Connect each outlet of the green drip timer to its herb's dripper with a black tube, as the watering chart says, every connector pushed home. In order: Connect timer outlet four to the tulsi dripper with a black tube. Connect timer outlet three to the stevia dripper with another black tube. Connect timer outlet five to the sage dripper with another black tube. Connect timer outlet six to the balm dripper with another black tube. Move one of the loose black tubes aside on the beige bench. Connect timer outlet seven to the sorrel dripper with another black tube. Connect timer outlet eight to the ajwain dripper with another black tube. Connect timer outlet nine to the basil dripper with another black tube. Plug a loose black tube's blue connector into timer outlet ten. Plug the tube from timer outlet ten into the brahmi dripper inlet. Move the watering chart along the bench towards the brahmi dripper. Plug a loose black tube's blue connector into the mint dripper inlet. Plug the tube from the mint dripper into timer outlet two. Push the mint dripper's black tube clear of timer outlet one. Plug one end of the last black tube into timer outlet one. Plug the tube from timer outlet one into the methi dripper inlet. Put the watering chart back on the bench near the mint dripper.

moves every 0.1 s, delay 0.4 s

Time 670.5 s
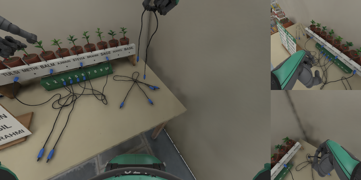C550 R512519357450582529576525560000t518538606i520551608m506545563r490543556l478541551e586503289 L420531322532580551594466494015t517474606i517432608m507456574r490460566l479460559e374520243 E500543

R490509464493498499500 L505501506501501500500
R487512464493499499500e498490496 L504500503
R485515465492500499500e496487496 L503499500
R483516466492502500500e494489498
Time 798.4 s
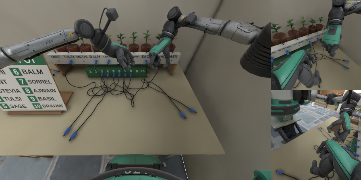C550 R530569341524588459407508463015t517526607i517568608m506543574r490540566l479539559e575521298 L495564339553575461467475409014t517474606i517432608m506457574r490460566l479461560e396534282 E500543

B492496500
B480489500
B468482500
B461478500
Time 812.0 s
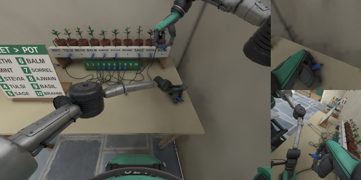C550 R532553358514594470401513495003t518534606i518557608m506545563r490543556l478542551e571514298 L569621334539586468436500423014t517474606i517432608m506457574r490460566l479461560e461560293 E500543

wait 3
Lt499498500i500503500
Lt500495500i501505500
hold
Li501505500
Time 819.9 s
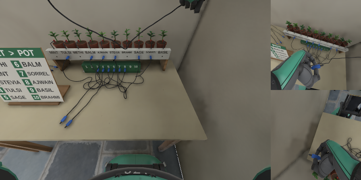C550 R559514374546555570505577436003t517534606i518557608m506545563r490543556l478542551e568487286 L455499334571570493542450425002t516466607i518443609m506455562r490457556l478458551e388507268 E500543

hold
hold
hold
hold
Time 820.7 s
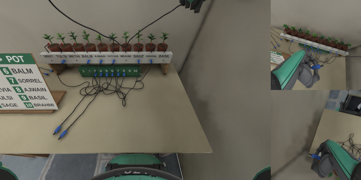C550 R559514374546555570505577436003t518534606i518557608m506545563r490543556l478542551e568487287 L455499334571570493542450425002t515466607i519444608m506455562r490457556l478458551e388507268 E500543

R500509500e504513505 L500509500e502518510
R500520502499500500500e508526509 L500519502499500500500e503532517
R501528503e511533511 L500527504e504540519
R501529503e513534510 L501528503i501507496e503541518
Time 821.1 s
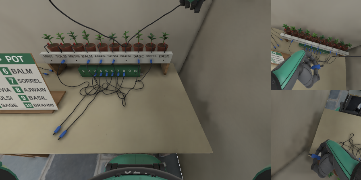C550 R559514374546555570505577436003t518534606i518557608m506545563r490543556l478542551e568487286 L455499334571570493542449425002t515466607i519444608m506455562r490457556l478458551e388507267 E500543

R500527500e513534510 L501527500e503540517
R500521498e511531509 L500521498t500494497e503535516
R500513497e508528508 L500514496e505529515
R500504496501500500500e505521506 L500505496501500500500e506520513
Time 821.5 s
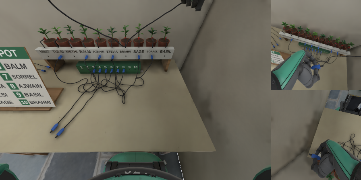C552 R559515372546556569505576435003t518534606i518557608m506545563r490543556l478542551e571489287 L454499332572569493542449425002t515466607i519444608m506455562r490457556l478458551e389511270 E500543

Re503510503 L500500497e504509508
R500497499 L500498498
hold
hold
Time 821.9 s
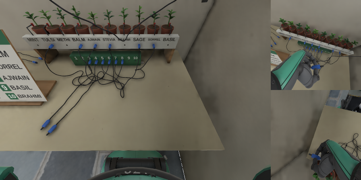C555 R559513367546556569505576435003t518534606i518557608m506545563r490543556l478542551e576491286 L454497327572569493542449425002t514466607i520443608m506455562r490457556l478458551e390515272 E500543

hold
hold
hold
R501501501501500499500 L507501497498498499500e500496499
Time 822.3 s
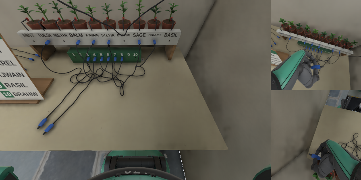C555 R559510365546555570505577436003t518534606i518557608m506545563r490543556l478542551e576491285 L455495325572570494542450425002t514466607i520444608m506455562r490457556l478458551e391515273 E500543

R502502503502500498500t501508496i502491495 L515503494496496498500t502491496i501510494m500500501r500500501l500500501e499493497
R505505507503499498500t500510495i502489494e502497497 L527507491494492496500t502489495i501512493e499489496
R506507510504499497500t500511495e502497497 L536511489492489495500e503491500
R506506511504498496500t501512494i503488493 L541514488490486494500t503488494i501512493r500500499
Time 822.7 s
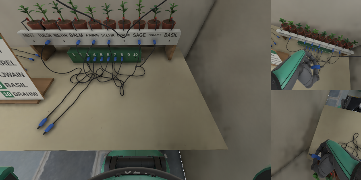C555 R559510366546555570505577436003t518534606i518557608m506545563r490543556l478542551e576491285 L455495325572570493542449425002t514466607i520444608m506455562r490457556l478458551e391515273 E500543

R505506511504497496500 L542515489491485493500i497509495m500500499l500500499
R504505511503497496500t502511495i502489494 L541517492492485493500t505489494
R503503510502496495500 L539518495493485493500t505488494i503512492
R501501509501495494500 L536520498494484494500t504485492i503514490
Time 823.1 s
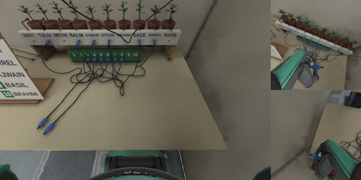C555 R561512369547551572508579439002t517534606i518557608m506545563r490543556l478542551e577490285 L465498322576565496547441434001t513466607i523445608m506455563r490457556l478458551e391511272 E500543

R500500507500494494500 L534522500495483495500t503486492
R498498506499493493500 L532524504496482496500t503488494i503512493
R497496505498491491500 L529526507497482497500t503489494i502511493
R496494503497490490500 L524529511498482499500t503488493i503512492
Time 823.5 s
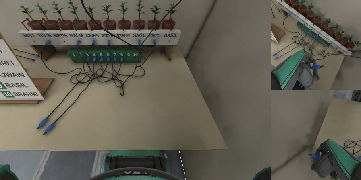C555 R563514373547545576516581443002t517534606i518557608m506545563r490543556l478542551e577491285 L483505320582557506553430453002t514466607i518444608m506455562r490457555l478458551e396511277 E500543

R494493500496489488500 L520531515499482501500t503485492i503514490
R493491498495489487500 L516532517500483503500t504483491i504516489e519498511
R493490497495488486500 L511532518501484505500t504481489i504518487
R493491495496488486500 L507531519501486506500t504479487i504519485
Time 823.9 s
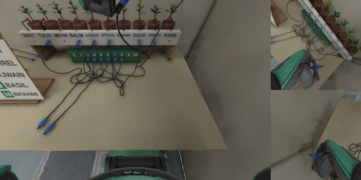C555 R562513376543541580530577444002t517534606i518557608m506545563r490543556l478542551e575491286 L496515322581553524558424472002t514466607i518444608m506455562r490457555l478458551e403511283 E500543

R493490494496489486500 L504530520500488507500t505477485i505521483
R494490493496489486500 L501530520500490509500
R494490493496489486500 L499530519500491510500t506478486
R494491492497489486500t502512494i503488493 L497529518499492511500
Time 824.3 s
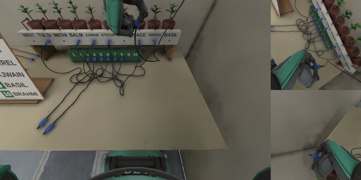C555 R559509376536540584553566446002t517534606i518557608m506545563r490543556l478542551e574489285 L503528330571556543566426487002t514466607i519444608m506455562r490457555l478458551e411511287 E500543

R494490491497489485500t502511495i502489494 L496529518499493511500
R494491490497489485500t502512494i503488493 L495530518499494512500t505480487i504520485
R495491489497489485500t502514492i503486491 L494531518498495513500t505479487
R496491489497490485500t502517491i503484490 L493531518498496514500t505478486i504521484
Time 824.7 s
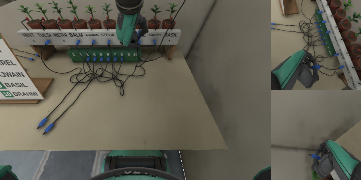C555 R556505374530538588573550453002t517534606i518557608m506545563r490543556l478542551e575486282 L503541339556564552576435498001t513465606i519444608m506455562r490457555l478458551e419512291 E500543

R496491488497490485500t503519489i504482488 L492531517498497515500t505480487i504520485
R497491487498490485500t503520488i504481486 L491532515498498516500t505479487
R498492486498491484500t503518489i503482488 L490533514498499516500t505478486i504521484
R499493485497492484500t503520488i504481487 L490534513497501517500
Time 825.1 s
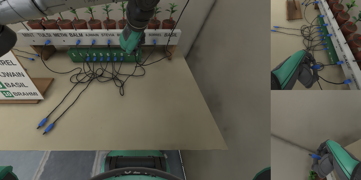C555 R553501370523536590589531465002t517534606i518557608m506545563r490543556l478542551e578482278 L500554347539574555586449507001t513465606i519444608m506455562r490457555l478458551e427514295 E500543

R499494485497493484500t503522486i504479485 L490534512497502518500t505480488i504520485
R500494485497494485500i505479485 L490533510498503518500t505479487
R502495486496495486500t503521487i504481486 L491532508498504518500t506478486i504521483
R502496486496496487500i504480486 L492531506498505518500
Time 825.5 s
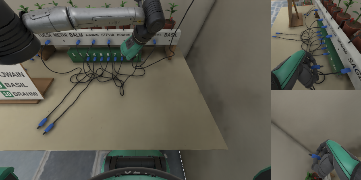C555 R552497365518535592597509478002t518534606i519556608m506545563r490543556l478542551e582479273 L496569354520583553595470512001t513465606i519444608m506455562r490457555l478458551e435518297 E500543

R502498487496497488500t503519489i504482488 L493529504499506516500t507477485i504521485
R502499490497499491500t502515492i503485491m500501499l500500499 L494521502500505512500
R502499493498500495500t501511495i502489494r500501499e505502499 L496513500500503508500t507479486i504520486
R501499497499500498500t501510495 L498506500t506483490i503517489m500500499
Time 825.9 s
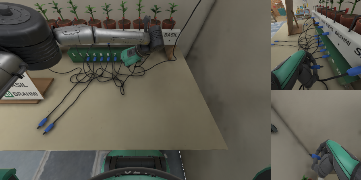C555 R552495359517535592598486487001t518535606i519556608m506545563r490543556l478542551e585476268 L491583358500587549600496508001t513465606i519444608m506455562r490457555l478458551e445523298 E500543

L500502500500501501500t505487493i502513493r499499499l500499499
R500500500 Lt505488494i502511494l501500500
hold
Lm500500501r500500501
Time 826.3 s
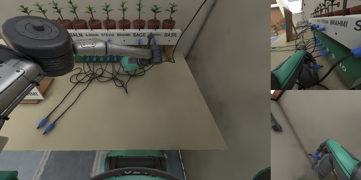C555 R553494354519537591596473491002t518534606i519557608m506545562r490543556l478542550e587475265 L488592359486587548599515501001t513465606i519444608m506455562r490457555l478458551e451528298 E500543

hold
hold
hold
hold
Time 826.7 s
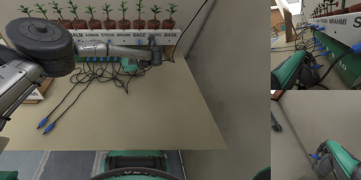C555 R553495354519537591596472491003t518534606i519557608m506546562r490544555l478542550e588476265 L488593359486587548599516501002t516466607i520444609m506455561r489456555l478458550e451528298 E500543

hold
hold
hold
hold
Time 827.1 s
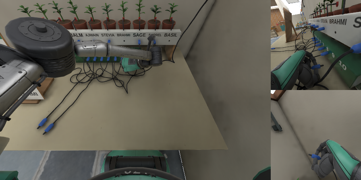C555 R553495354519537591596472491003t518534606i519557608m506546562r490544555l478542550e588476265 L488593359486587548599516501002t516466607i520444609m506455562r490456556l478458551e451528298 E500543

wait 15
L499499505499499500500
L499498510498498499500t502490495i500510494
L499497513497497499500i500509495
L499496514497497499500t502491496
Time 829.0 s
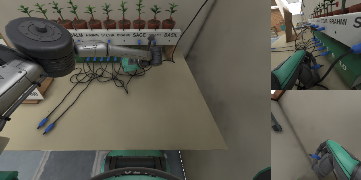C555 R553495354519537591596472491003t518534606i519557609m506546562r490544555l478542550e588476265 L488593359486587548599515501002t516466607i520444609m506455562r490456556l478458551e451528298 E500543

L499496514497497499500i502508496e508508498
L498496512498498499500i502509495e506509499
L499498509e505508499
L499498507500500500500t502492496i501508496e504506499
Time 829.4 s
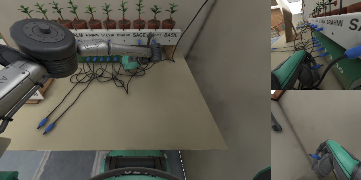C555 R553495354519537591596472491003t518534606i519557609m506546562r490544555l478542550e588476265 L487592363486588545599515503002t516466607i518444609m506455562r490456556l478458551e453529298 E500543

L500500505e504506499
L500500505e503505499
L502500503e503505499
L503499502e503505499
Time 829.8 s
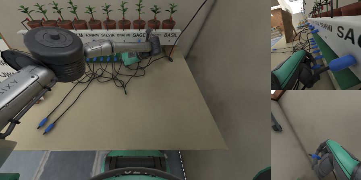C555 R553495354519537591596472491003t518534606i519557609m506546562r490544555l478542550e588476265 L487591368485590542599514505002t516466607i519444609m506455562r490456556l478458551e457532297 E500543

L503499502e504505499
L503499502t501493497e504505499
Rt503511495m500500501r500499501l501500501 L503499502e504504499
Lt501491496i502509495e504504499
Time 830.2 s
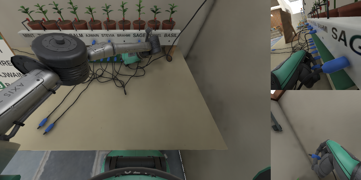C555 R553495354519537591596472491003t518534606i519557609m506546562r490544555l478542550e588476266 L487592370485590541599514505002t517466607i518443609m506455562r490456556l478458551e458534297 E500543

L502500501t501490495i502510494
Lt501489495i502512493
Lt501488494i502513492
Lt501486493i503514492
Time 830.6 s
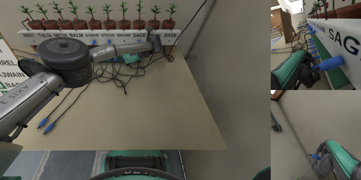C555 R553495354519537591596472491003t518534606i519557609m506546562r490544555l478542550e588476266 L488591370485590542599514506002t517466607i518443609m506455562r490456556l478458551e460536296 E500543

Li502514491
hold
hold
hold
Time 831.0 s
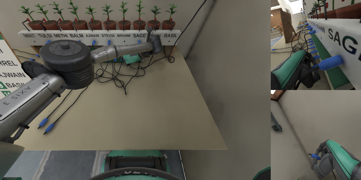C555 R553495354519537591596472491003t519534606i519557609m506546563r490543556l478542551e588476266 L488591371485590542599514506002t517466607i519443609m506455562r490456556l478458551e460537296 E500543

hold
hold
L502500503
L503500505t503481489i503520486m500500501r500501500l500500501
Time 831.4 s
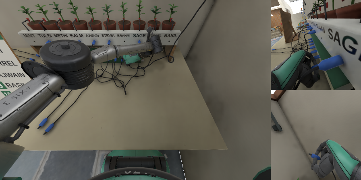C555 R553495354519537591596472491003t519534606i519557609m506546563r490543556l478542551e588476266 L488591371485590542599514506002t517465606i520443609m506455562r490456556l478458551e460537296 E500543

L503500506t504478486i504523482
L503500507t504478486
L503500508
L503500509m500500499l501500500
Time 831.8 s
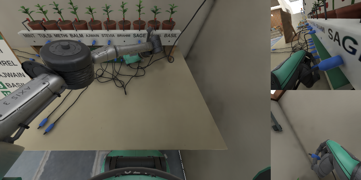C555 R553495354519537591596472491003t519534606i519556609m506546563r490543556l478542551e588476266 L488591371485590541599514506001t516465606i520443609m506455562r490456556l478458551e460537296 E500543

Rt500511495i502489493 L503500510
L503500511
hold
L503500506
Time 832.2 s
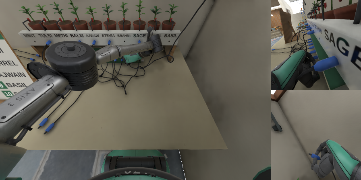C555 R553495354519537591596472491003t519534606i519557609m506546563r490543556l478542551e588476266 L489592373485590541599514506001t516464606i518443609m506455563r490457556l478458551e463537296 E500543

hold
hold
hold
hold
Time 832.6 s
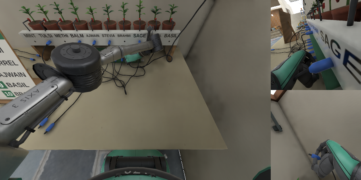C555 R553495354519537591596472491003t518534606i519557608m506546563r490543556l478542551e588476266 L489592375485590541599514506000t514464605i518442609m506455562r490457556l478458551e466538295 E500543

hold
L503500503
L502499500
L502499498
L501499496
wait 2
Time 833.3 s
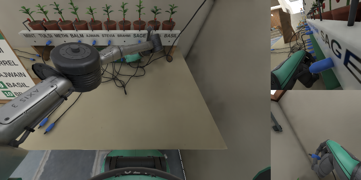C555 R553495354519537591596472491003t518534606i519557608m506546563r490543556l478542551e588476266 L489592375485590542599514506000t514464605i518442609m506455562r490457556l478458551e465538295 E500543

Lt504478485i505523483
hold
hold
L500499499
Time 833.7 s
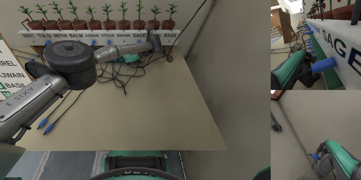C555 R553495354519537591596472491003t518534606i519557608m506546563r490543556l478542551e588476265 L488592373485590542599514506001t516464606i519443609m506455562r490457556l478458551e462537295 E500543

hold
hold
hold
L500499499
hold
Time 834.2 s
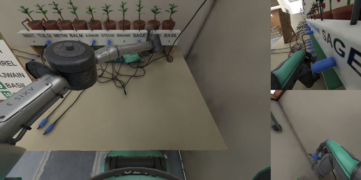C555 R553495354519537591596472491003t518534606i519557608m506546563r490543556l478542551e588476265 L488592373485590541599514505001t516464606i519443609m506455562r490457556l478458551e462537295 E500543

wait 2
Lt504479486i505522484
Lt501489494i502512493
Lt500501500i500501500
Li500499500
Lt500501500i500498500
L500500500t500502500i500498499
Lt500503500i500498499
Lt500509500i499490498m500501505r500501504l500500502
Lt501509501i499492499m500501506l501502505
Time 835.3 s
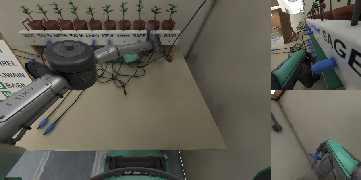C555 R553495354519537591596472491003t518534606i519557608m506546563r490543556l478542551e588476266 L488591373485590542599514505003t516466606i518441610m506455562r490457556l478458551e462537295 E500543

Lt501504500m500500506r500503504l500501503
Lm500500506r500501505l501502505
L500498498m500500505r500501505
L501495496m500501505
L502492493r500500502l500500502
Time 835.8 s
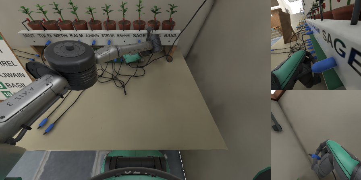C555 R553495354519537591596472491003t518534606i519557608m506546563r490543556l478542551e588476266 L488591373485590542599514505014t516474607i518434607m506456566r490458559l478459553e462537295 E500543

L502491489r500500501
L502491485i500501500r500500501l500500501
L501493483
L500495482
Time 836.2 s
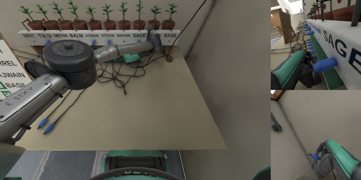C555 R553495354519537591596472491003t518534606i519557608m506546563r490543556l478542551e588476266 L488591372485590542599514505015t517474606i517432608m506456573r490460565l479461558e462536296 E500543

L500495481
R498503502 L500491487500502498500e487489503
R496508506498500500500 L499486497502504496500e483483502
R493514510496500501500 L496480506503508493500
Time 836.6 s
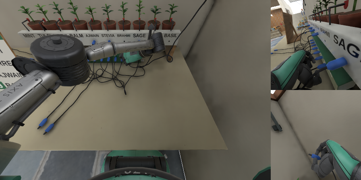C555 R553495354519537591596472491003t518534606i519557608m506546563r490543556l478542551e588476266 L489587367486590542599514505015t517474606i517432608m506457574r490460566l479461559e456534297 E500543

R491519512494501501500 L494475511504512490500
R490521512493501502500 L493472511505514488500
R491522511491501503500 L493472507506514487500
R493522509489501504500 L493473501506513487500
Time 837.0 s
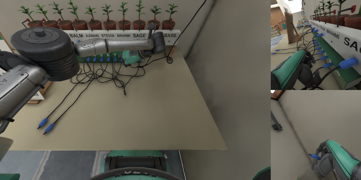C555 R552497356519538590596472491003t518534606i519557608m506546563r490543556l478542551e586476267 L489584362489589544599511503014t517474606i517432608m506457574r490460566l479461559e450530298 E500543

R493524507487501505500t502512494i502488492 L493474495505512486500
R494527504485501506500t502514493i502486491 L492476489505511486500
R495531503483500507500t502511495i502489493 L491478484505510487500
R497537502482500507500t502513494i502487492 L491480480504508489500
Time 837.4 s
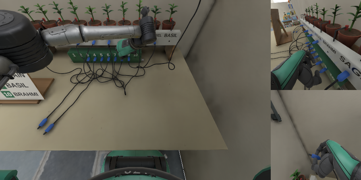C555 R549506360519548586596474493003t518534606i519557608m506546563r490543556l478542551e582478272 L488573366512586550599496484014t517474606i517432608m506457574r490460566l479461559e434523297 E500543

R499543501482500507500t502511495i500489493 L491481479504505491500
R501548500484500506500 L492483480504501494500
R502550501486500505500 L492485484503498498500
R502552503489500504500i496489492e500518512 L492485488502496501500
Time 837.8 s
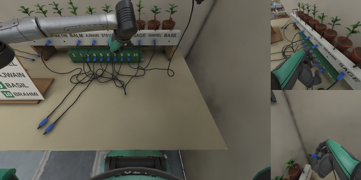C555 R546518362516567573598481496003t518534606i521556608m506546563r490543556l478542551e580482277 L485562362536577553592479467014t517474606i517432608m506457574r490460566l479461559e416521292 E500543

R502552504492499504500e499517511 L492486493502495503500
R501552505494499503500 L492487496501494504500
R501550505495500503500t505514492i495488491 L493487499501493505500
R501541505497500502500t505513493i495488492r500501499 L495489501500494505500
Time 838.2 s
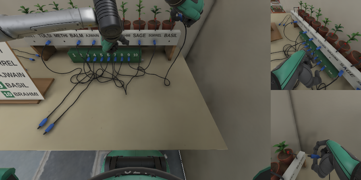C555 R546539362510583555599489499002t517534607i526555608m506546563r490543556l478542551e580490283 L482555354545570556589473463014t517474606i517432608m506457574r490460566l479461559e406520287 E500543

R501529503t505514492 L497492502500496504500
R501516502t504512494i501489494 L498495501500497502500
Rt502511494i502490495
hold
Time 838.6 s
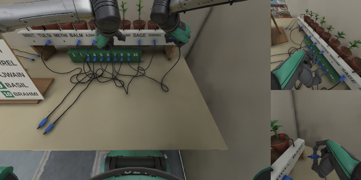C555 R546561364506588546600493501002t517534607i525555608m506546563r490543556l478542551e579498288 L478549352536571561593478470014t517474606i517432608m506457574r490460566l479461559e407517287 E500543

Rt500511495i501490494 L500500500
hold
hold
hold
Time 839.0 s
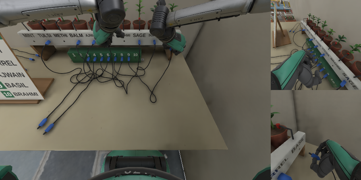C555 R546569365505589546600494501003t521534606i519556608m506546563r490544556l478542551e579502290 L477547353531572562595482475014t517474606i517432608m506457574r490460566l479461559e409515287 E500543

hold
hold
R500499505498499500500t500510496i502491495
R501499510496498500500t500509496i502492495
